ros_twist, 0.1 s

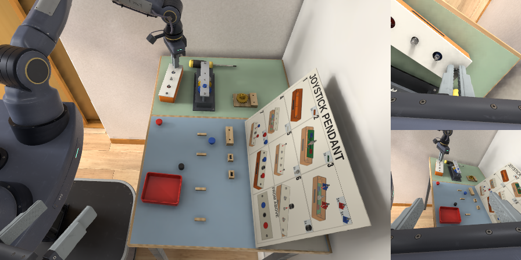R 330 -192 1122, 32 89 -32, 90 -18 40, 110. L 442 493 851, 0 0 -100, -44 90 0, 7. Base. Camera 543 -302 1524, -1 57 -82, 100 4 1

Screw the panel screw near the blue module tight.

right_twist: {linear: {x: 0.000, y: 0.000, z: 0.000}, angular: {x: 0.00, y: 0.00, z: 0.00}}
right_gripper: {position: 0.110}
left_twist: {linear: {x: -0.004, y: 0.002, z: 0.015}, angular: {x: 0.00, y: 0.00, z: 0.00}}
left_gripper: {position: 0.000}
cmd_vel: {linear: {x: 0.000, y: 0.000}, angular: {z: 0.00}}
